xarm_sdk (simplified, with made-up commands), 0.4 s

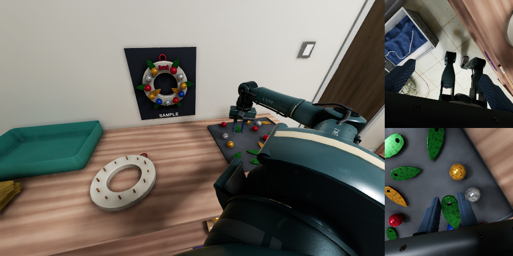R 272 -648 98, 1 -1 -100, 88 48 0, 29. L 362 206 346, 0 0 -100, 0 -100 0, 110. Base. Head -50 35. Camera 86 -67 506, 53 -63 -57, -77 -64 0
right.set_servo_cartesian([272.3, -648.1, 97.8, 179.8, 0.5, 118.6])
right.set_gripper_position(223)
left.set_servo_cartesian([361.9, 206.2, 346.3, 180.0, 0.0, 0.0])
left.set_gripper_position(850)
base.move(0.0, 0.0, 0.0)
head.move(-50.1, 35.1)

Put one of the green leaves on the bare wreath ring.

right.set_servo_cartesian([334.6, -563.4, 106.3, 179.8, 0.1, 123.5])
right.set_gripper_position(200)
left.set_servo_cartesian([362.0, 206.2, 346.3, 180.0, 0.0, 0.0])
base.move(-0.1, 0.0, 0.0)
